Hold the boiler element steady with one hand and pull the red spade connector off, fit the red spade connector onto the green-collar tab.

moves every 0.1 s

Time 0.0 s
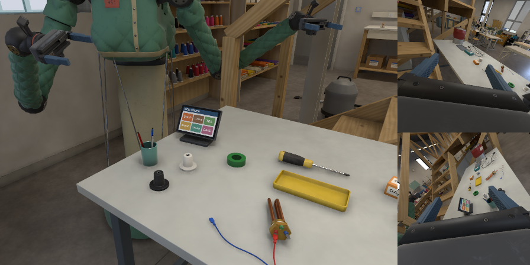C525 R415533459595507470469540414110e307606558 L638523556534507406406500466110e531590662

R499499501 L499498501500500500490
L498506504502500501500
L496518509506501502481
L493532516510501503500
L491544522514502504491
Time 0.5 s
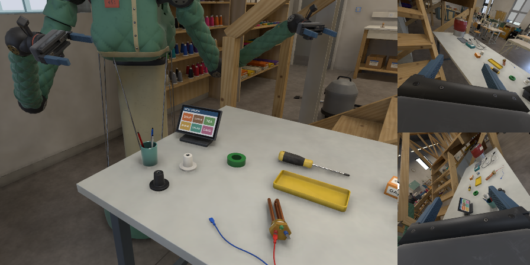C525 R415533459595507470469541414110e307606557 L637533560533518407406501467082e528589667

L490551525516502504500
L490553525517502504492
L490553524517502504500
L490552524517502505491
L490554526518502505500e488483524
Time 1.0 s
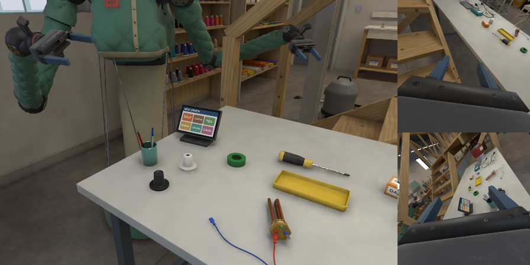C525 R415533459595507470469541414110e307606557 L632562572527547416404502471065e519580682

L490552525517501504491
L490553526517501504500
L490553526517501504500
L490552526517501504500
L490551526517501503500
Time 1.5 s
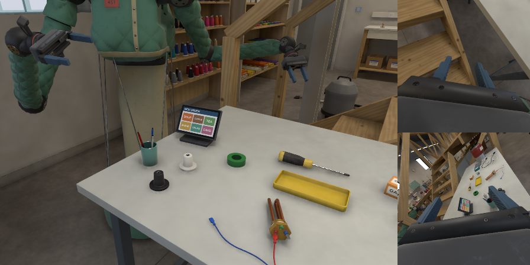C525 R415533459595507470469541414110e307606557 L627590585521572434404504474056e514572692

L491550526516501502500e496490510
L491550526516501502500e490506498
L490551526515501502500e486515491
L490550525514500501500e488509495
L491550526514500500500e492501502
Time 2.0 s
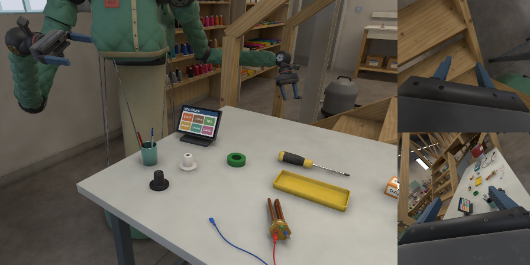C525 R415533459595507470469541414110e307606557 L623618598518587455403508477056e508574692

L490549526514501500500e493498504
L490548526514501499500e493499503
L490549526513502498500e492500502
L491549525512502497500e491502500
L491547525511502496500e490504499
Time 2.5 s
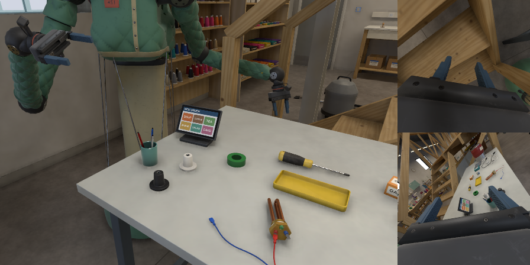C525 R415533459595507470469541414110e307606557 L618644611520595476403516482056e504574693

L490548525511503496500e488505498
L490548525510504496500e488506497
L490547525509504495500e487506496
L491547525508504494500e486507496
L490547525508505494500e486508496
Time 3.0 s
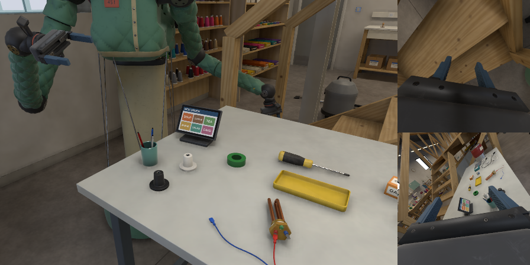C525 R415533459595507470469541414110e307606557 L613670624527596490404527493056e497577692

L490548525507506493500e486509495
L491544523506506493500e486508494
L490541522505506494500e487508494
L492532518503505495500
L494524514502503496500
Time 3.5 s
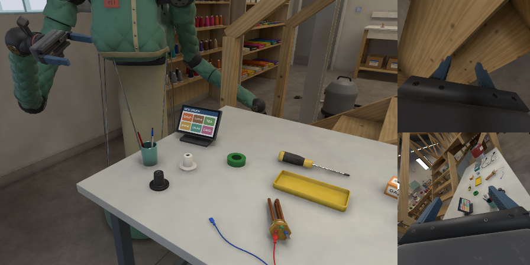C525 R415533459595507470469541414110e307606557 L609691635536593495407536505056e491581689

L497513509501502497500
L498505503
hold
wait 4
L500498501
hold
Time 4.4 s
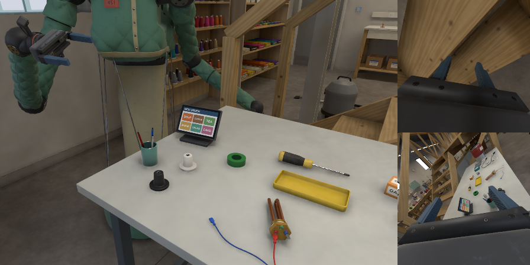C525 R415533459595507470469541414110e307606557 L608693636538592495408538506056e490581689

hold
L498500501
L490504503497502501500
L479510506494504502500
L466517510492505503500
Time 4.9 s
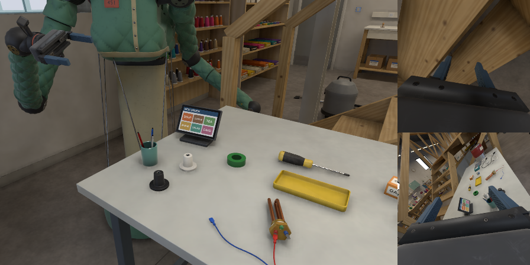C525 R415533459595507470469541414110e307606557 L603696638536593489407537508056e489579691

L458521512491506504500
L452524514491506506500
L451522514492506507500e501477519
L449521513493506508500e504478517
L448519512493506508500e508478516
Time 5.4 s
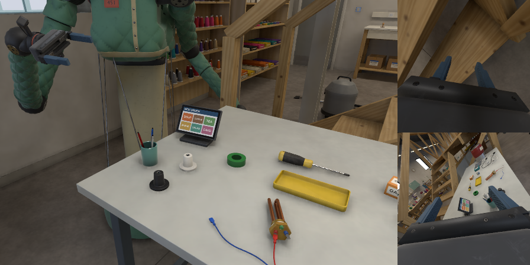C525 R415533459595507470469541414110e307606557 L578708644523593473405528513056e487568700

L448517508493507509500e509480513
L445516507493507510500e505486510
L445513503493506510500e497492506
L445510500493506511500e488498503
L445508496493506511500e482502500
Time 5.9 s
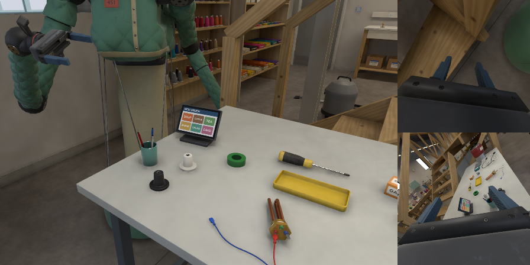C525 R415533459595507470469541414110e307606557 L550716646504592460403513521056e487562705

L445506494492506511500e479504498
L446503489492505510500e479504497
L446502486493505510500e480504497
L447501481493504510500
L450499479494503510500
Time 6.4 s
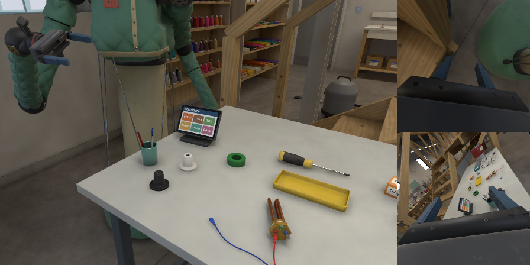C525 R414533459595507470469541414110e307606557 L522717639485585449404499528056e476564704

L450497475494503510500
L451496472495502510500
L454494469495502510500e489504496
L456493466496502509500e490505496
L458491464497502509500e495505496
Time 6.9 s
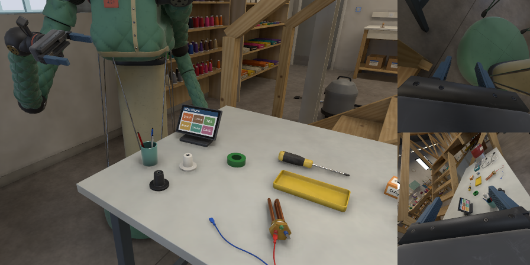C525 R414533459595507470470541414110e307606557 L497715622469576443406486532056e470566702

L461489462497502509500
L463487460497503508500
R501499501 L465486458498503508500
L468483457498504507500e505507495
L472481457498504507500e505508494
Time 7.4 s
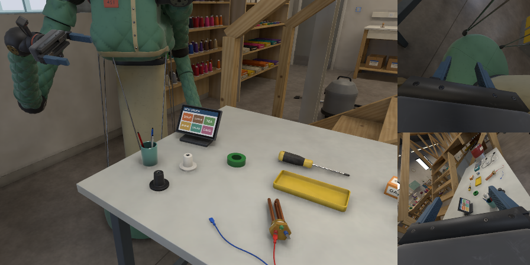C525 R414533459595507470470541414110e307606557 L478707601456569442411475538056e471568700

L474479456498504506500e507508494
L476477456499504506500e510509494
L478474457499505505500e511509494
L480472458498506504500e512509493
L481469459497507504500e512509492
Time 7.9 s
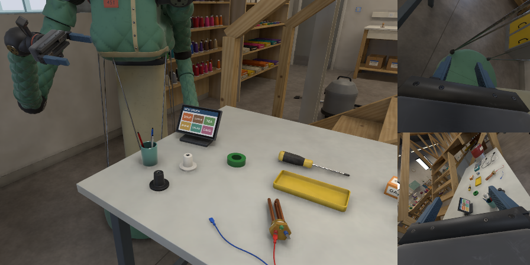C525 R414533459595507470469541414110e307606557 L466695578445563445417468546056e476573697

L481468460497507504500
L482466462497507503500
L481464462497507502500
L480463464497507502500e507511490
L479463466497508503500e506513488
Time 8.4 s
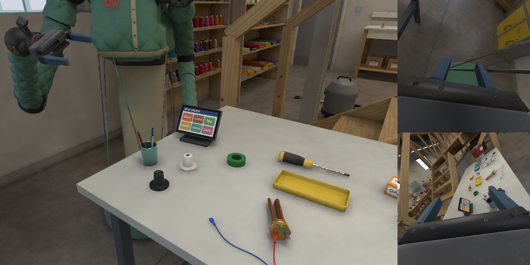C525 R414533459595507470469541414110e307606557 L456676558436558450425467558056e481578692

L479460466497508503500e507514486
L479461469497508502500e507514486
L477460469497508502500e505515485
L477461470497507502500
L478463473497506502500
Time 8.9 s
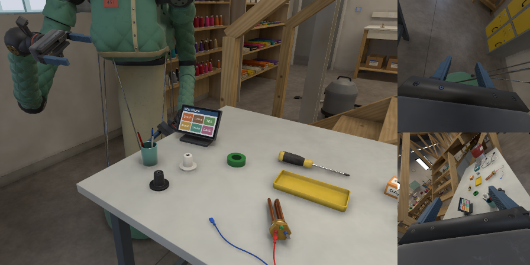C525 R414533459595507470469541414110e307606557 L444656541428554457435468569056e484585685

L481467476497505501500
L486474482498504501500
L490480486498503501500e498510488
L495490493
L498495498499501500500
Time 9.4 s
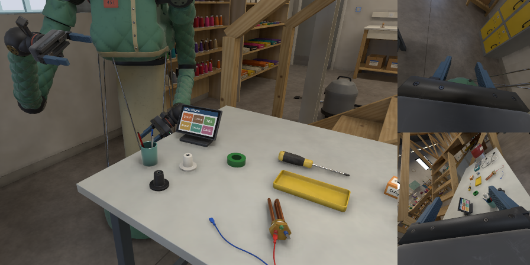C525 R414533459595507470470541414110e307606557 L438647534425552459439470573056e484591679

hold
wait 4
L501500501
hold
hold
hold
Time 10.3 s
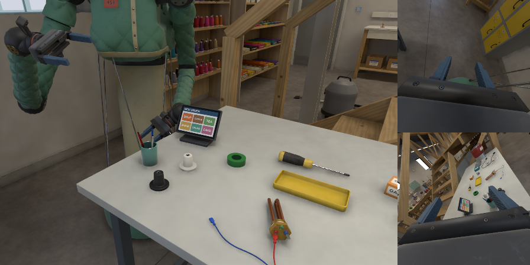C525 R414533459595507470470541414110e307606557 L438647534425552459439470574056e484591679

R501497501 L501497501
R501491501e500493500 L501492501e500494499
R501483501e500484500 L501484500e500485498
R501475501e500477499 L500476500e500478499
R501472502e500476497 L500472501e500477500
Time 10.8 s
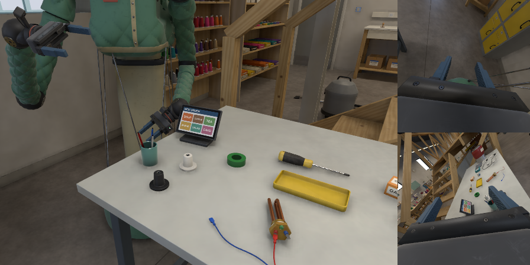C525 R414525459595507470470541414110e307600557 L438639534425552459439470574056e484585679

R501472502e500477496 L501472501e500478500
R501476501e500479498 L501477501e500480499
R501477500e501479499 L501478500e500480499
R501478501e501479500 L501478501e500480499
R501478501e500479500 L501478501e500480499
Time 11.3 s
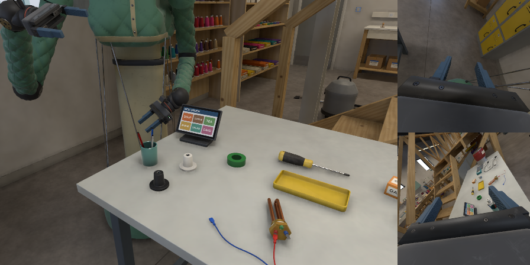C525 R414513459595507470470541414110e307589556 L439627534425552459440470574056e484573679

R501479501e500479500 L500479501e500481499
R501480501e500479501 L500481501e500481498
R501485501e501481505 L501486501e499482497
Re501490504 Le499490497
hold
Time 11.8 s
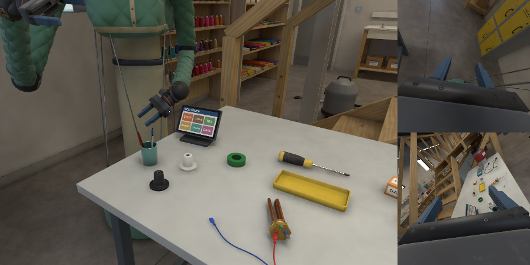C525 R414507459595507470469541414110e307579558 L439621534425552459439470574056e484564679

hold
hold
hold
R501498502 L498490492500502501500
L496480482500503501500
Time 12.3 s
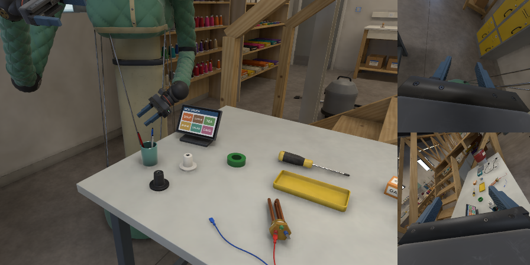C525 R414506459595507470469541414110e307580557 L438618532424551461441470575056e485565678

L493471471500505501500
L491466466500506500500e505526462
L491463461500505500500e502528456
L491463460500504501500e500528453
L491464461499503501500e500526451
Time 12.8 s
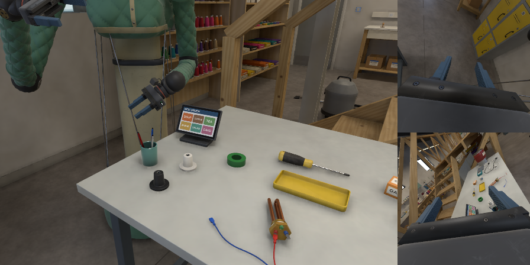C525 R414507459595507470470541414110e307580558 L433601512420551467448469579056e487578659

L492463459499503500500e499526447
L494465460e498523446
L496465458e496521443
L499466457501499500500e495519442
L502468456501498500500e495516441
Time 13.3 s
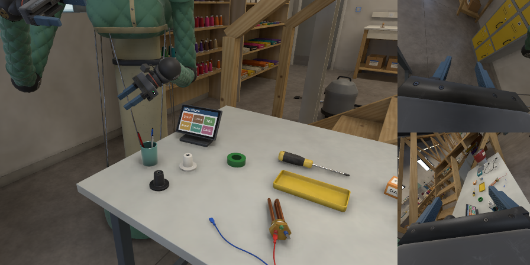C525 R414506459595507470469541414110e307580558 L431584490420552468448469580056e486589631

L505470457501497500500e496513443
L508470457501497500500e496510444
L512472456501496500500e497508443
L515473456502495500500e498506445
L517475456502494500500e500504445
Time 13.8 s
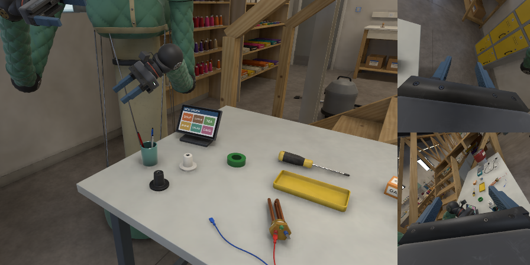C525 R414506459595507470469541414110e307580558 L436569467423553465443467575056e484594603

L519475456502494499500e501501446
L523477456502493499500e503499447
L525478457503493499500e505496448
L528482459503493498500e508495450
L530483460503494497500e511493451
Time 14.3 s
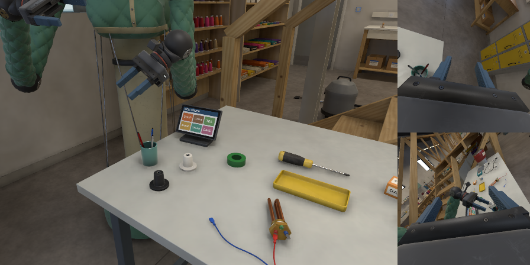C525 R414506459595507470469541414110e307580558 L448559443429557459434464566056e486593577

L534484460504493497500e515491452
L536486462504493496500e517489454
L539487462504494495500e519487455
L540489464505494495500e521486456
L541490466505494494500e523484459
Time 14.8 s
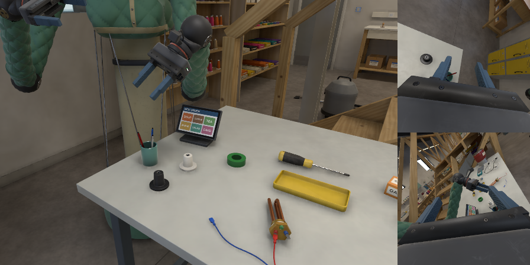C525 R414506459595507470469541414110e307580558 L467553423438565457425464555056e496588554

L543491466505493493500e525483460
L545491467505493493500e530480462
L545493468506494493500e547476466
L547493468506494492500e549472467
L548493468506493492500e551469469
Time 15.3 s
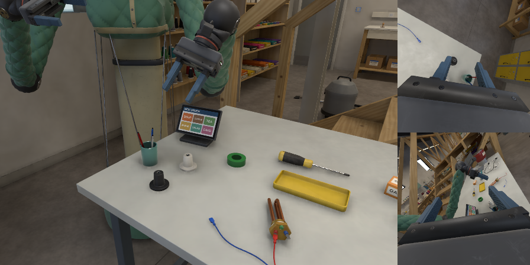C525 R414506459595507470469541414110e307580558 L491550405452577458415470543056e515577536

L546495470506493492500e547468472
L548495470506493491500
L546495471506493491500e537465472
L546495470506493491500e538462472
L547497471506493490500e529464472
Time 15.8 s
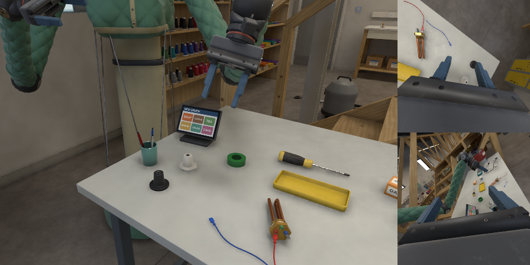C525 R415506459595507470469541414110e307580558 L516549389470588463406480528056e537560523

L548497470506493490500e528461472
L546497471505493490500e527459474
L547496472505492490500
L542498475505493490500e511465473
L536498478504494491500e513464476
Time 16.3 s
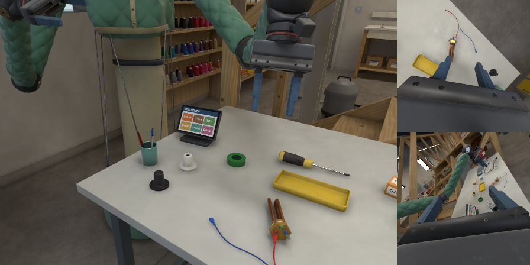C525 R415506459595507470469541414110e307580558 L540549374490595470401494515056e550541511

L528497483503496493500e510469480
L522496488502497495500
L510498494
L503498499500499499500
hold
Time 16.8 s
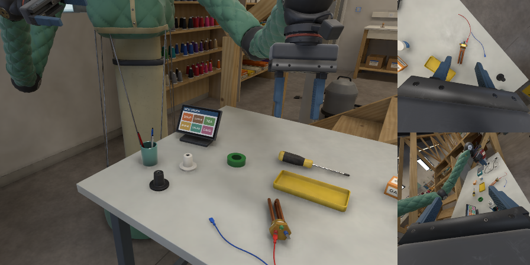C525 R415506459595507470469541414110e307580558 L548549369496596473401499511056e554532506

hold
hold
hold
L497497501
L496496501
hold
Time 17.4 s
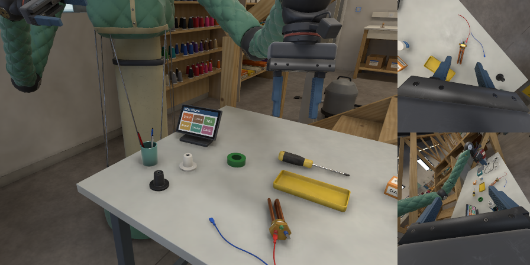C525 R415506459595507470469541414110e307580558 L547548369497596473401500511056e554532506

hold
hold
Le501493495
L499498501e511484497
Le519476498
Le520474498
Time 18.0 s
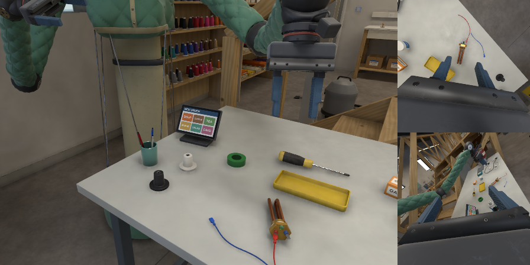C525 R415506459595507470469541414110e307580558 L547549369497596473401500511056e559527507

Le519473498
Le518472497
Le516471496
Le514471496
Le511472495
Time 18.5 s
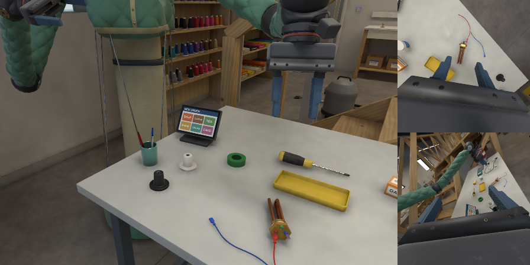C525 R415506459595507470469541414110e307580558 L547549369497596473401500511056e571512508

Le509472494
Le508471493
Le506472493
Le504473492
Le503474492
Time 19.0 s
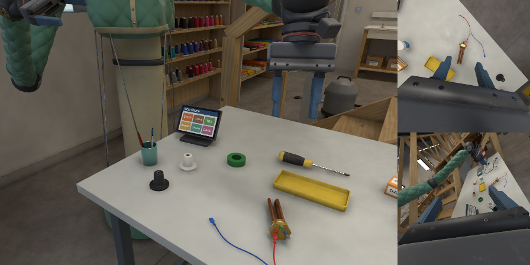C525 R415506459595507470469541414110e307580559 L547549369497596473401500511056e578497508

Le502473492
Le500474491
Le498476490
Le497476489
hold
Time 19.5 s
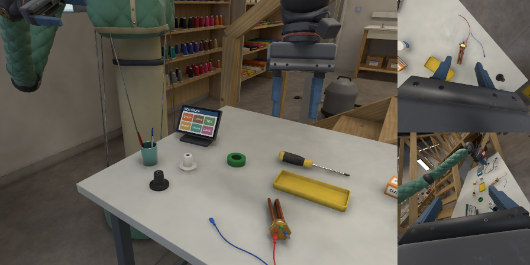C525 R415506459595507470469541414110e307580559 L547549369497596473401500511056e582482507

Le494494491
hold
hold
hold
L499499502
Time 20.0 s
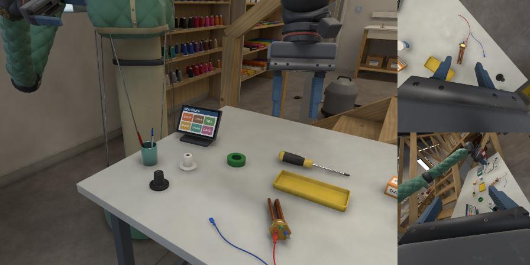C525 R415506459595507470469541414110e307580558 L547549369497596473401499511056e582480507

R499502501e502503496 L499502502e493507493
R499508501e502508496 L499507501e493512493
R499514501e502515496 L499512501e493518493
R499518501e502519496 L499517501e493523493
R499523501e502522498 L499522501e493526493
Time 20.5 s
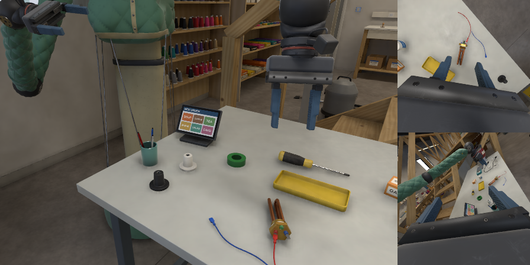C525 R415513459595507470469541414110e307585559 L547556369496596473401499511056e582486507

R499524501e502522499 L498523501e493526493
R499524502e502522499 L498522502e493526493
R499521502e502522497 L499520502e494525494
R498520502e502522496 L499520501e494525493
R498520501e502522495 L499519501e493525493
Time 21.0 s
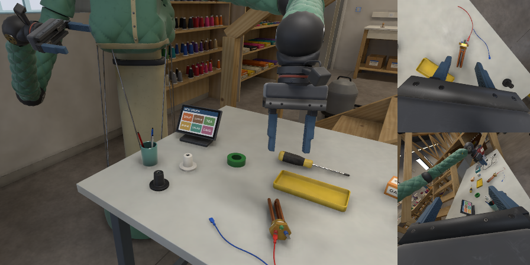C525 R415526459595507470469540414110e307597560 L547568369496596473401499511056e582497507

R499520501e502522495 L499519501e494525493
R499520501e502521495 L499519501e494525494
R499521501e502522496 L499520501e494525494
R499522501e502522496 L499521501e494526494
R499520501e503522496 L499519501e494525494
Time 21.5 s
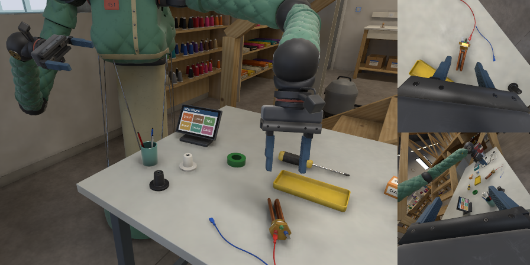C525 R415537459595507470469541414110e307608560 L547580369496596473401499511056e582509507

R499518501e503521495 L499517501e494524494
R499520501e502521496 L499519501e494525494
R499519501e502521496 L499518501e494524494
R499519501e502521496 L499519501e494524494
R499520501e502522496 L499519501e494524494
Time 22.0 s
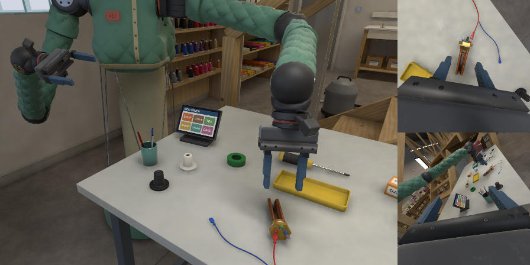C525 R415548459595507470469541414110e307619559 L547591369497596473401499511056e582520506

R499520501e501521496 L499518501e494524494
R499519501e502521496 L499517501e494524494
R499514501e502520493 L499514501e495522494
R499509502e502515492 L499508501e495517495
L499502502
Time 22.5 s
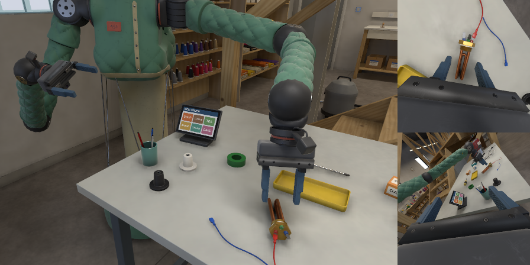C525 R415556459595507470469541414110e307629558 L547598369496596473401499511056e582530506

hold
hold
hold
hold
R504497498503498502500 L498510498500500500492
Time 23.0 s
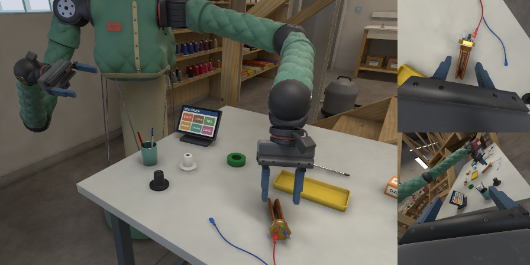C525 R415556459595508470470541414110e307630558 L547599369496596473401499511056e582530507

R510493496506496505494 L498521496499500500486
R516490493510494508500 L498526495
R521489492512494509496 L498521495499500499482
R524487492514493511500 L497516497
R524487494514494512496 L498509499
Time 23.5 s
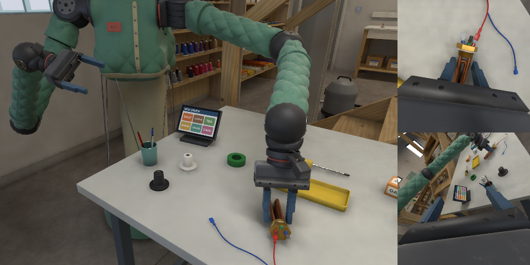C525 R425552455595527484471553420096e308622535 L546611367497596472401500511038e579535504

R525486494514494512500
R526488493513495512496e521473444 L499499501500500500462
R527489493513496513500e524472446
R527491493513497514496e525469448
R528492492512499515500e526468451 L499498501
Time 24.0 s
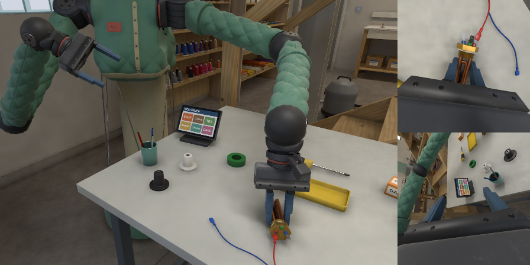C525 R440547451586551500463563432088e317607507 L546611367497596472401500511027e578535504

R528494492511500515496 L499498502500499500500
R529495493511501516500 L497498503500496500500
R530496493510502516496 L496498506500493500500
R531498492509504516500 L494498509500489500500
R531500492507505516496 L493498511500487500500
